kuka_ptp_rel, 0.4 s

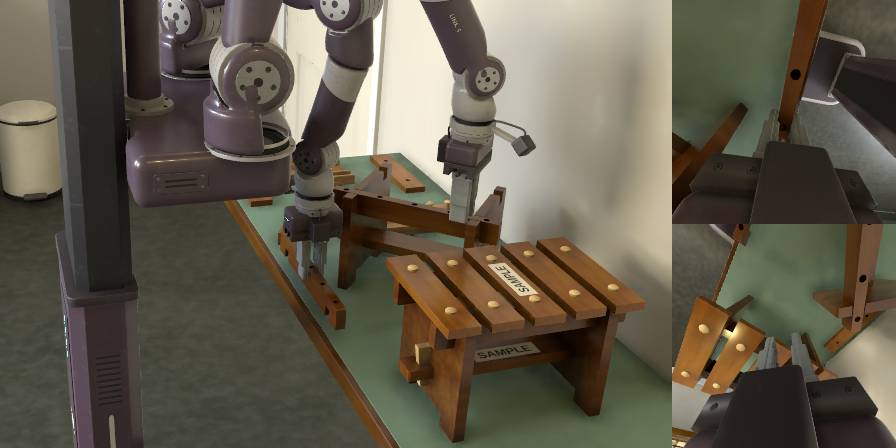R joints 5 5 56 88 1 31 -141, 399 -217 253, 0 1 -100, 69 72 0, 23. L joints -48 57 29 110 0 -17 -41, 228 3 55, 0 0 -100, -100 -1 0, 18. Torso joints 844. Base. Camera -262 -1411 842, 32 85 -42, 94 -33 5

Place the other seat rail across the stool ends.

L: PTP_REL {A1 0.08, A2 -3.09, A3 -0.21, A4 2.47, A5 -0.02, A6 0.83, A7 -0.07}
L: GRIP(0.0)
